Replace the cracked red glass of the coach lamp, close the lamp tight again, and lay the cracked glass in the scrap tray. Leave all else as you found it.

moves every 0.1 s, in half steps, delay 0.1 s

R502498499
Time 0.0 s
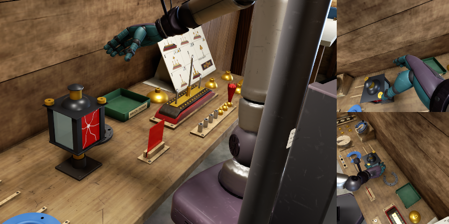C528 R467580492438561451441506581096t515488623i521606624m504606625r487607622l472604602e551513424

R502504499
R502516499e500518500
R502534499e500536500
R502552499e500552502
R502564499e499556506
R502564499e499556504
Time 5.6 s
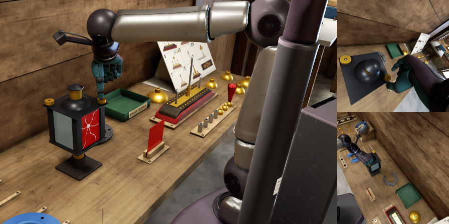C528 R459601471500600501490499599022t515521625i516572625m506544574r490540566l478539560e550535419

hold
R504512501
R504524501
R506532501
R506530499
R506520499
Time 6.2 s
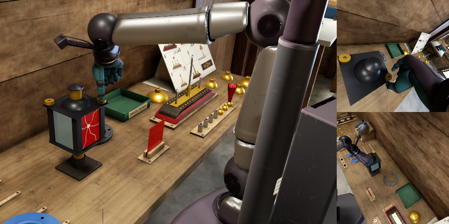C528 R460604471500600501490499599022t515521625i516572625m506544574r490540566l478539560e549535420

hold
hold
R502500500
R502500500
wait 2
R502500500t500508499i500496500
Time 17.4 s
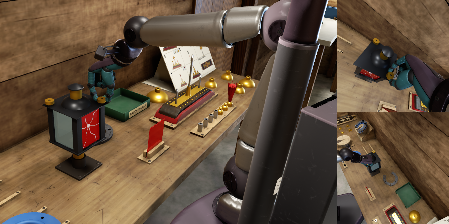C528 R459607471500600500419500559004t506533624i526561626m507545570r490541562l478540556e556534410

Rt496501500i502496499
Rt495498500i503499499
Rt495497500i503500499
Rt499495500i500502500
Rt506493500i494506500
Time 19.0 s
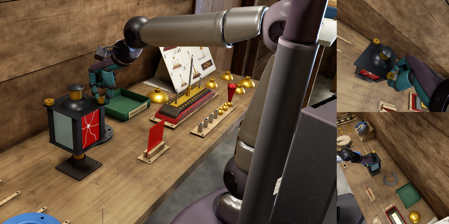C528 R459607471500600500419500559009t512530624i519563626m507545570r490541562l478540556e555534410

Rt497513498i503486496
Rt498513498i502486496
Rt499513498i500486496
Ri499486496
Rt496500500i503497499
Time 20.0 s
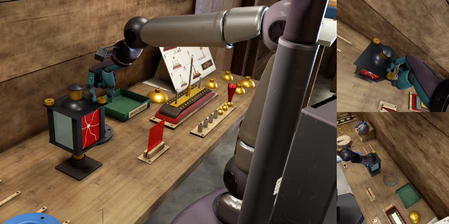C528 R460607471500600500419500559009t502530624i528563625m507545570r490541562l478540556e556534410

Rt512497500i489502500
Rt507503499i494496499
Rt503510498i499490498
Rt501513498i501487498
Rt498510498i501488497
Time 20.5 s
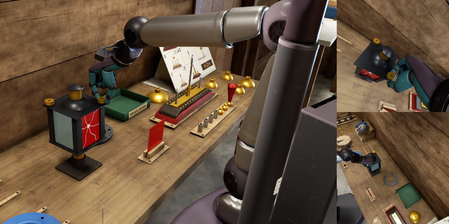C528 R459607471500600500419500559010t515529623i516564625m507545570r490541562l478540556e555534410

Ri502488497
Rt497510498i503488497
Rt497511498i504488497
Rt496512498i504487497
Rt496512498i504486496
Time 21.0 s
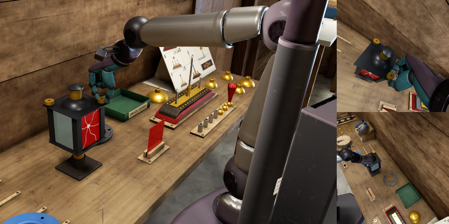C528 R459607471500600500419500559009t512530624i519563626m507545570r490541562l478540556e556534410

Rt497513498i503486496
Rt499513498i502485496
hold
Rt496501500i502496499
Rt495497500i503499499
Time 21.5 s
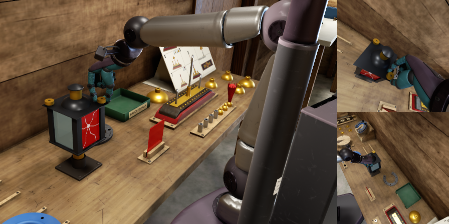C528 R459607471500600500420500559002t504535624i528560626m507545570r490541562l478540556e556534410

Ri503500499
Rt500494500i499503499
Rt507492500i493506500
Rt513492500i488506500
Rt513495500i487504500
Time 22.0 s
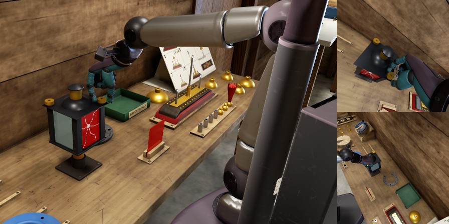C528 R460607471500600500419500559013t507527624i524565625m507545570r490541562l478540556e556534410

Rt508501499i492499499
Rt504508499i497492499
Rt502512498i501488498
Rt499511498i502487498
Ri502488497
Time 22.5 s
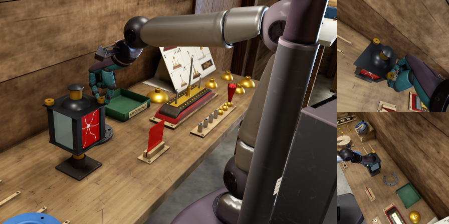C528 R459607471500600500419500559010t515529624i516563626m507545570r490541562l478540556e556534410

Rt498510498i502488497
Rt497510497i503488496
Rt496511497i504487496
Rt496512498i504487496
Rt497513498i504486496
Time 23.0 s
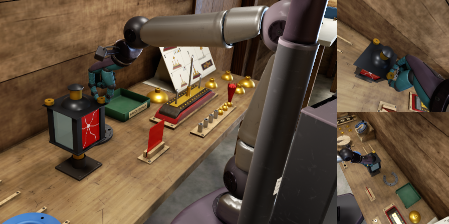C528 R459607471500600500419500559008t510531624i521563626m507545570r490541562l478540556e556534410

Rt498513498i502486496
Rt500513498i500485496
Rt497501500i502495499
Rt496498500i503498499
Rt495496500i503500499
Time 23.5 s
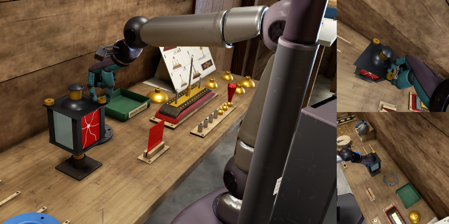C528 R459607471500600500420500559003t502535624i529560626m507545570r490541562l478540556e555534410

Rt498496500i500501499
Rt504493500i495505500
Rt511492500i489506500
Rt514494500i487505500
Rt511498500i490501500
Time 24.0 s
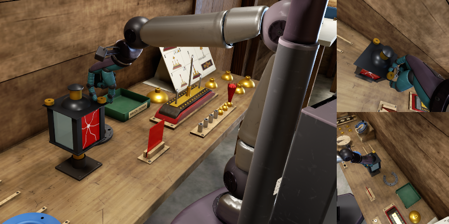C528 R460607471500600500419500559015t510526624i520566625m507545570r490541562l478540556e556534410

Rt506505499i495495499
Rt502511498i499489498
Rt501513498i501487498
Rt498510498i502488497
Ri503488497
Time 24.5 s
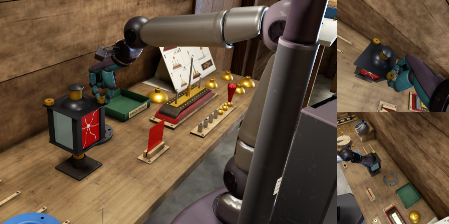C528 R460607471500600500419500559009t515530624i515563626m507545570r490541562l478540556e556534410

Rt497510498i504488497
Rt497511498i504488497
Rt497512498i504487496
Rt498512498i504486496
Rt499512498i503486496
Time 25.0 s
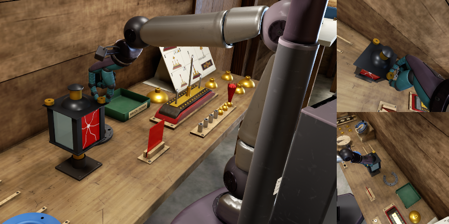C528 R459607471500600500420500559006t507532624i522562626m507545570r490541562l478540556e556534410

Rt500512498i501486496
Ri499486496
Rt497499500i503497499
Rt496496501i504500500
Rt497495501i502501500
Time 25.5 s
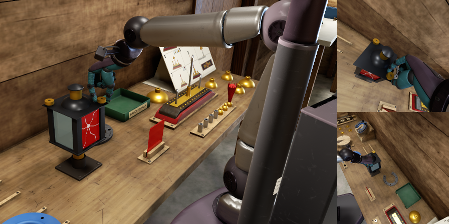C528 R459607471500600500420500559003t501534623i530559626m507545570r490541562l478540556e555534410

Rt502494501i498504500
Rt508493500i491506500
Rt513493500i487506500
Rt512496499i488503499
Rt508501499i493497499
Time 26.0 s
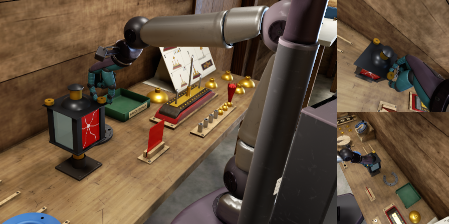C528 R460607471500600500419500559015t512525624i518566626m507545570r490541562l478540556e556534410

Rt504508498i498491498
Rt502512498i501488498
Rt499511498i502488497
Rt498510498
Rt497510498i503488497
Rt497511498i504488497
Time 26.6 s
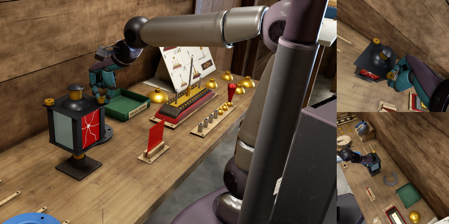C528 R460607471500600500419500559009t513530623i516563625m507545570r490541562l478540556e556534410

Rt498511498i505488497
Rt498512498i504487497
Rt499512498i503486496
Rt500512498
Rt501512498i500486496
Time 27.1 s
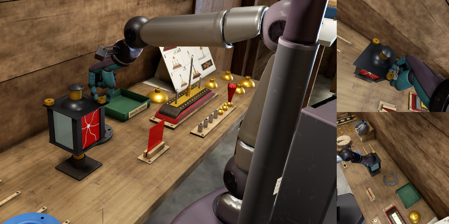C528 R459607471500600500420500559004t505534623i525561626m507545570r490541562l478540556e555534410

Rt497500500i502496499
Rt496497501i504499500
Rt496495501i503500500
Rt500494500i500502499
Rt506493500i494505499
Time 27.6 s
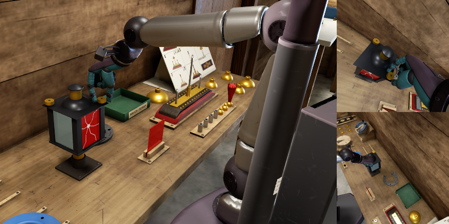C528 R459607471500600500419500559005t499532624i531560626m507545570r490541562l478540556e556534410

Rt512493500i488507500
Rt513494500i487505500
Rt510499500i492500500
Rt505506499i497493499
Rt502512498i500488498
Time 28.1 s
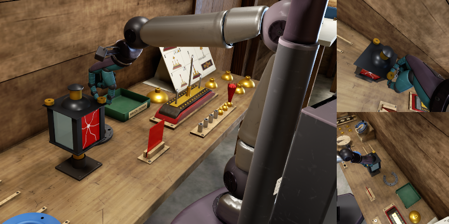C528 R460607471500600500419500559013t515527624i516565625m507545570r490541562l478540556e556534410

Rt501512498i501487497
Rt499510498
Rt498510498i503488497
Rt497511498i504488497
Rt497512498i505488497
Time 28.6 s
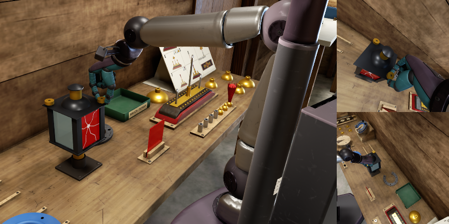C528 R459607471500600500419500559010t513529624i518563626m507545570r490541562l478540556e556534410

Rt497513497i504487496
Rt498513497i503486496
Rt499513498
Rt500512498i500486496
Rt501512498
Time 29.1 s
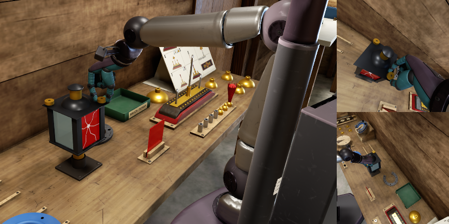C528 R459607471500600500419500559003t505534624i526560626m507545570r490541562l478540556e556534410

Rt496500500i503498499
Rt495497500i504501499
Rt497495501i502502500
Rt503493500i497505500
Rt510492500i490507500
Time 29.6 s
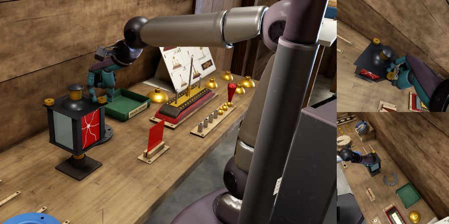C528 R460607471500600500419500559009t502530624i528562625m507545570r490541562l478540556e556534410

Rt514493500i487506500
Rt511497500i489502500
Rt506503499i494496499
Rt503510498i499490498
Rt502513498i501487498
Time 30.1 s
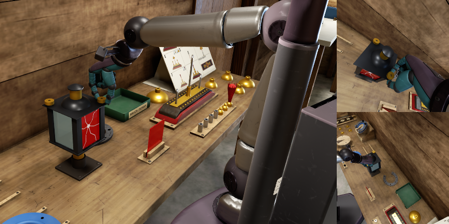C528 R460607471500600500419500559011t515528623i516564625m507545570r490541562l478540556e556534410

Rt499510498i502488498
Rt498510498
Rt497510498i503489497
Rt497511497i504488496
Rt496512497i504488496
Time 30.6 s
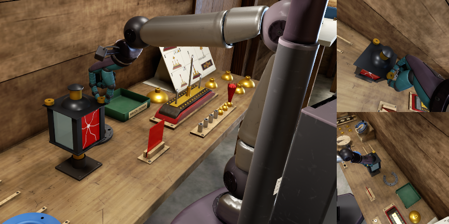C528 R459607471500600500419500559009t512530624i518563626m507545570r490541562l478540556e556534410

Rt497512498i504487496
Rt498513498i503487496
Rt499513498i501486496
hold
Rt497500500i502497500
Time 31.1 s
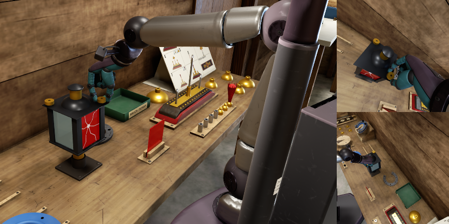C528 R459607471500600500419500559002t504535623i527559626m507545570r490541562l478540556e556534410

Rt495497501i504500500
hold
Rt500495500i499503499
Rt507493500i493506500
Rt513492500i488507500
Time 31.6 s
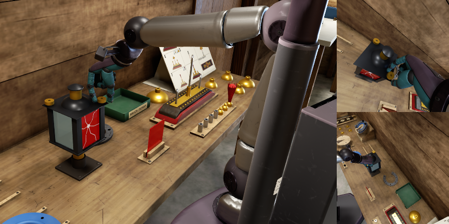C528 R460607471500600500419500559011t504528624i526564626m507545570r490541562l478540556e556534410

Rt513494500i487505500
Rt509501499i492499499
Rt504508498i497492498
Rt502512498i501487498
Rt498511498i501487498
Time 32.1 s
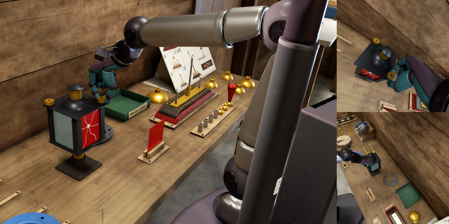C528 R459607471500600500419500559010t515529623i516564625m507545570r490541562l478540556e556534410

Ri502488497
Rt498510498i503489497
Rt497510498i504488497
Rt497511497i504488496
Rt497512497i504487496
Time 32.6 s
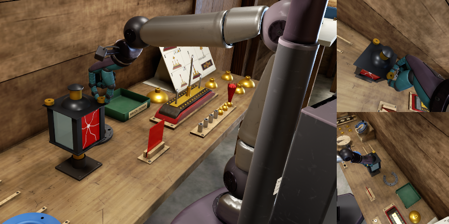C528 R459607471500600500419500559008t511530624i520563626m507545570r490541562l478540556e556534410

Rt497513498i503486496
Rt498513498
Rt500513498i500486496
Rt496502500i502496499
Rt495499500i503498499
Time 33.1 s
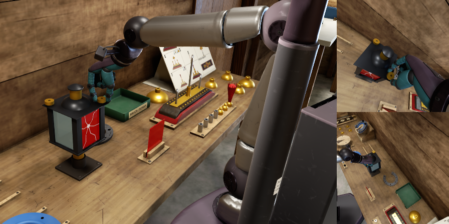C528 R459607471500600500419500559002t503535624i529559626m507545570r490541562l478540556e556534410

Rt495497500i503500499
Rt498496500i501502500
Rt504493500i495505500
Rt511492500i489507500
Rt514493500i487505500
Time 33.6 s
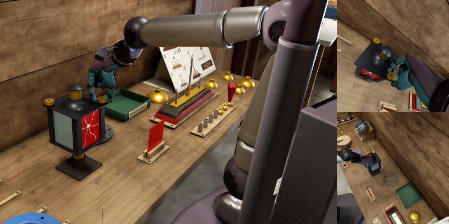C528 R460607471500600500419500559012t505528624i525564625m507545570r490541562l478540556e556534410

Rt511498500i490501500
Rt506505499i496495499
Rt502511498i499489498
Rt501513498i501487498
Rt498510498i501488497
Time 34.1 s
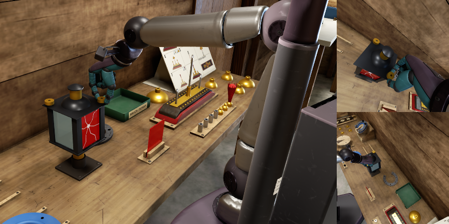C528 R459607471500600500419500559010t515529623i515563626m507545570r490541562l478540556e555534410

Ri503488497
Rt498510498
Rt497511498i504488497
Rt496512497i504487496
Rt496512497i504486496
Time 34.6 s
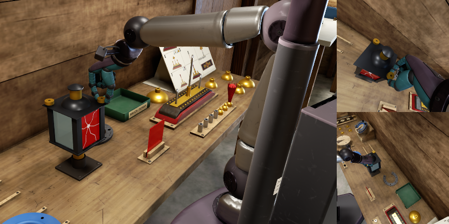C528 R459607471500600500419500559008t511531624i520563626m507545570r490541562l478540556e556534410

Rt497513498i503486496
Ri501485496
Rt500512498
Rt496500500i503497499
Rt495497500i504500499
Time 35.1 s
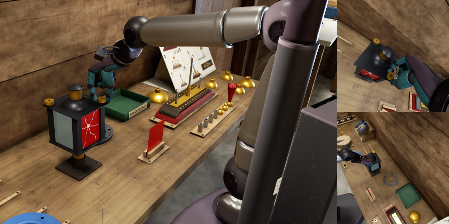C528 R459607471500600500419500559002t502535624i529559626m507545570r490541562l478540556e556534410

Rt496496500i503501499
Rt501494500i498504500
Rt508493500i491506500
Rt513493500i487506500
Rt512496500i488502500
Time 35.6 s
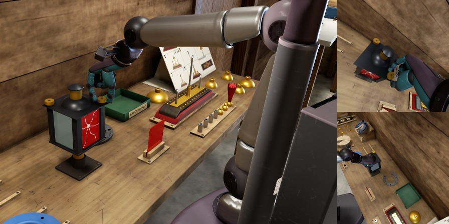C528 R460607471500600500419500559013t508527624i522565625m507545570r490541562l478540556e556534410

Rt508502499i494497499
Rt504508499i498491499
Rt502512498i501488498
Rt498510498i501488497
Rt498510498i502488497
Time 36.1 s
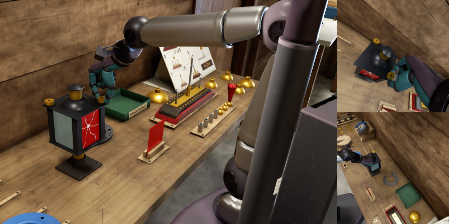C528 R459607471500600500419500559009t514529624i516563626m507545570r490541562l478540556e555534410

Rt498510498i503488497
Rt497511498i504488497
Rt496511498i504487496
Rt496512498i503487496
Rt497513498i503486496
Ri502486496
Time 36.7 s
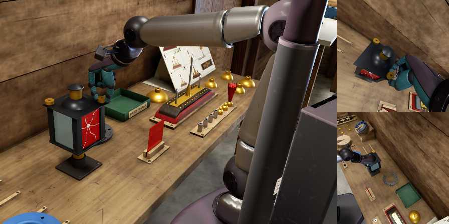C528 R459607471500600500419500559007t508532624i522562626m507545570r490541562l478540556e556534410

Rt500512498i500486496
Rt496501500i502496499
Rt495498500i503499499
Rt495497500i503500499
Rt499495500i500502500
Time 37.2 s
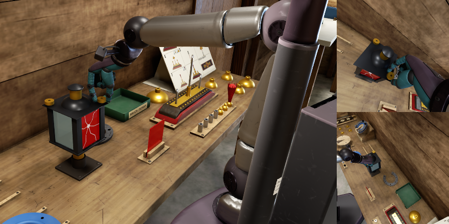C528 R459607471500600500419500559004t500533624i530560625m507545570r490541562l478540556e555534410

Rt505493500i494505500
Rt512492500i489507500
Rt514494500i487505500
Rt510499500i491500500
Rt505506499i496493499
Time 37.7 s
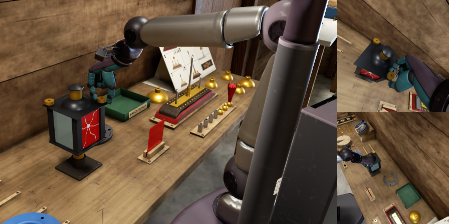C528 R460607471500600500419500559016t513525624i518567625m507545570r490541562l478540556e556534410

Rt502512498i500488498
Rt501512497i501487497
Rt498510498i502488497
Ri503488497
Rt497510498i504488497
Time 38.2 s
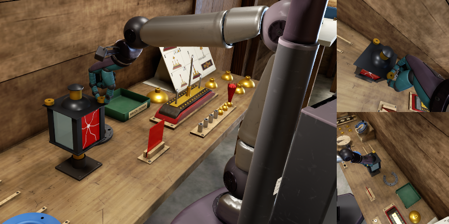C528 R459607471500600500419500559009t514530624i517563626m507545570r490541562l478540556e555534410

Rt496511498i504488497
Rt496512497i504487496
Rt497513498i503486496
Rt498513498i502486496
Ri500486496
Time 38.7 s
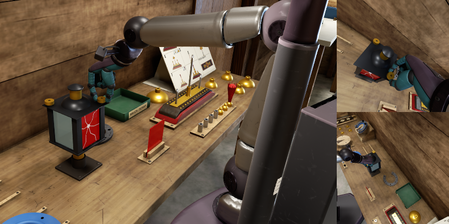C528 R459607471500600500419500559004t506534624i526561626m507545570r490541562l478540556e556534410

Rt501512498i498486496
Rt496500500i503497499
Rt494497500i504500499
Rt496495500i502501499
Rt502493500i496505500
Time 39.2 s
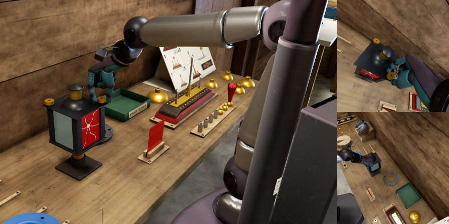C528 R460607471500600500419500559005t500533624i531560625m507545570r490541562l478540556e555534410

Rt510492500i490507500
Rt514493500i487506500
Rt512497500i490501500
Rt507503499i495496499
Rt503510498i499490498
